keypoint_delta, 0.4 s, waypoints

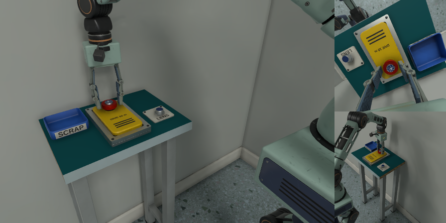R -187 344 659, 0 100 -1, -91 0 -42, 57. Camera 406, 0 51 86, 100 0 0

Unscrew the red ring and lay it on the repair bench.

R501500499498499435499501567
